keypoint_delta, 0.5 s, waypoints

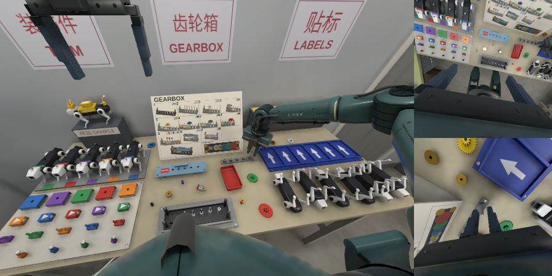R 211 482 438, 0 100 0, 80 0 -60, 20. L -169 74 266, 0 100 0, 99 0 14, 110. Base. Head -8 42. Camera 536, 0 67 74, 100 0 0

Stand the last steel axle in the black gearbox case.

R500500500516499488484499512 L500500500 B500500500 E500499
